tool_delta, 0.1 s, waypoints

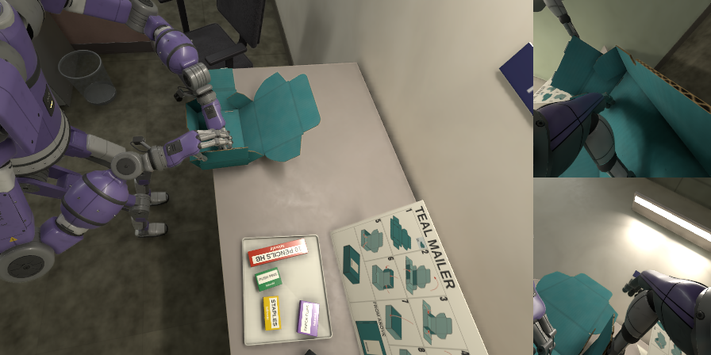R -91 634 380, 71 65 28, 60 -76 23, 96, tips 13 -11 123, 21 106 124, 4 106 125, -13 107 121. L -92 813 542, 34 94 6, -23 2 97, 96, tips 15 37 105, 20 -130 107, 4 -131 108, -12 -131 104. Base. Camera 810, 8 91 41, 100 -9 0

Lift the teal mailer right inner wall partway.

R527505508509496504500t501503500i500500500m500500501r500500500 L505502507500501500500t503498501i505506504m500500500r500500500 B500500500
